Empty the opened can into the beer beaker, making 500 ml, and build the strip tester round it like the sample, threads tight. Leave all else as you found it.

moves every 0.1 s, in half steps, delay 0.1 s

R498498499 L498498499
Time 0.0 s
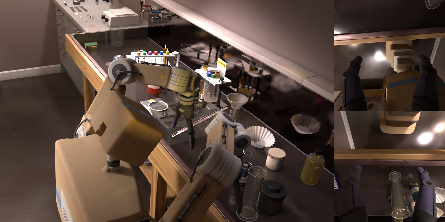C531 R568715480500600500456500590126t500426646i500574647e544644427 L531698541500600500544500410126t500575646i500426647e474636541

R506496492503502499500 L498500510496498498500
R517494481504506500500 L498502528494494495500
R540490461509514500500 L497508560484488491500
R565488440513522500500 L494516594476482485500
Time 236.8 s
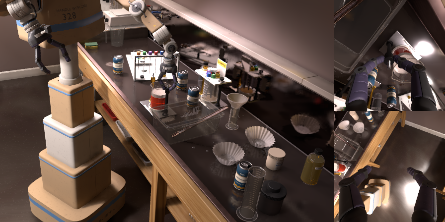C531 R409645568554582483447518417084t500449646i500550646e322605585 L518720684500600500404500528018t500516646i500482646e477630719

L497494506
hold
hold
hold
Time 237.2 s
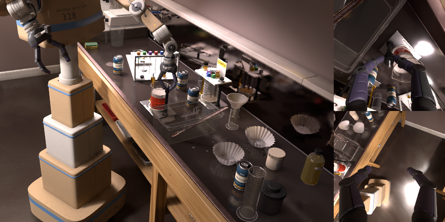C531 R409645568554582483447518417084t500449646i500550646e322605585 L518720684500600500404500528018t500516646i500482646e477630719

hold
hold
hold
hold
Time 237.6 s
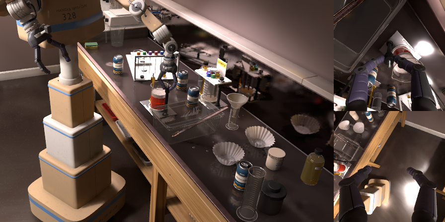C531 R409645568554582483447518417084t500449646i500550646e322605585 L518720684500600500404500528018t500516646i500482646e477630719

hold
hold
hold
L495498507
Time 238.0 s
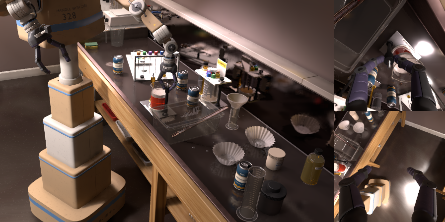C531 R409645568554582483447518417084t500449646i500550646e322605585 L518720684500600500404500528018t500516646i500482646e477630719

L495502509
L497502508
L497502508
L497504506
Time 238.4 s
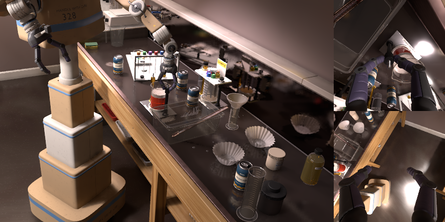C531 R409645568554582483447518417084t500449646i500550646e322605585 L518721684500600501404500528018t500516646i500482646e477630719

L496504504
L496502504
L495500507
hold
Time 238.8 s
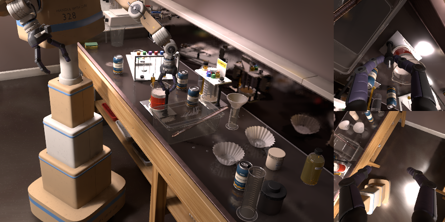C531 R409645568554582483447518417084t500449646i500550646e322605585 L518722684500600501404500528018t500516646i500482646e476632719

hold
Lt500488495i500518493
Lt500486494i500521491
Lt500484493i500524490
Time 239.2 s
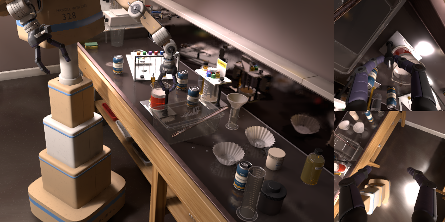C531 R409645568554582483447518417084t500449646i500550646e322605585 L518722684500600500404500528018t500516646i500482646e476632719

Lt500481491i500528487
Lt500479490i500530485
L495500509
L493502511t500485494i500523490
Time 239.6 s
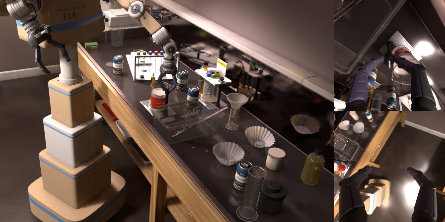C531 R409645568554582483447519417084t500449646i500550646e322605585 L518723684500600500404500528017t500515645i500482646e476632719

L493504511t500488496i500519493
Lt500486494i500522491
L495506511t500483493i500525489
Lt500481491i500527487
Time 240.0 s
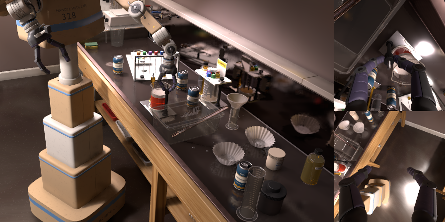C531 R409645568554582483447519417084t500449646i500550646e322605585 L518723685501600500404500528017t500516645i500482646e476632719

Lt500480490i500530485
hold
Lt500480491
hold
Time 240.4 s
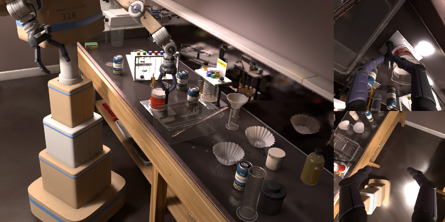C531 R409645568554582483447519417084t500449646i500550646e323605585 L518723685501600500404500528016t500515645i500482646e476632719

L495502509
L495500507
L495496507
L497492506
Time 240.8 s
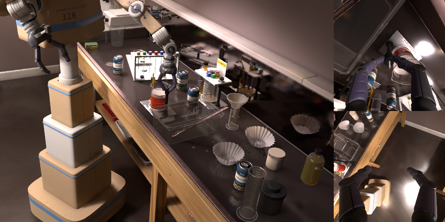C531 R409645568554582483447518417084t500449646i500550646e323605585 L518723685500600500404500528016t500515645i500482646e476632719

L496488504
L496484504t500485494i500522491
L496484504t500491497i500513496
L497488506
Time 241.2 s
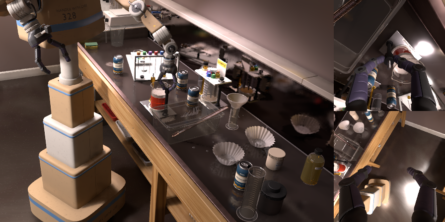C531 R409645568554582483447518417084t500449646i500550646e322605585 L518721684500600500404500528017t500516646i500482646e476631719

Li500514495
hold
L497496506
hold
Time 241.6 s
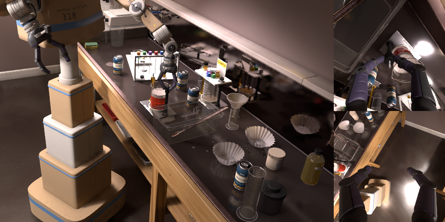C531 R409645568554582483447518417084t500449646i500550646e322605585 L518720684500600500404500528018t500516646i500482646e477630719

hold
hold
hold
hold
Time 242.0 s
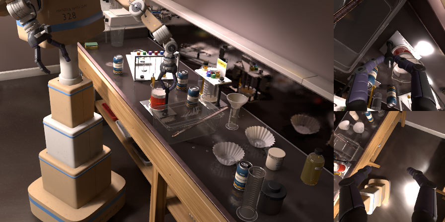C531 R409645568554582483447518417084t500449646i500550646e322605585 L518720684500600500404500528018t500516646i500482646e477630719

hold
hold
hold
hold
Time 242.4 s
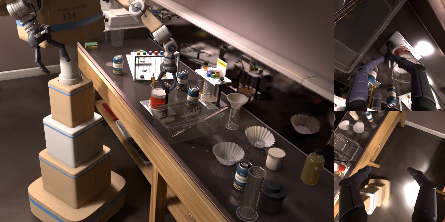C531 R409645568554582483447518417084t500449646i500550646e322605585 L518720684500600500404500528018t500516646i500482646e477630719

hold
L497498506
L497500506
L495502507
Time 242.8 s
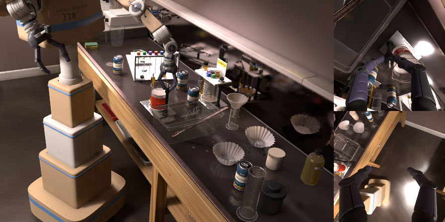C531 R409645568554582483447518417084t500449646i500550646e322605585 L518721684500600500404500528018t500516646i500482646e476630719

L495504507
L497504506
hold
hold
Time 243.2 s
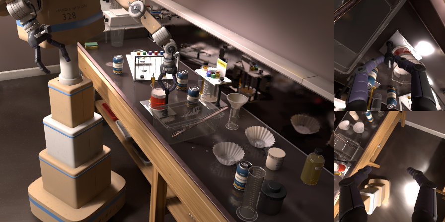C531 R409645568554582483447518417084t500449646i500550646e322605585 L518722684500600501404500528018t500516646i500482646e476632719

hold
L495498507
hold
hold
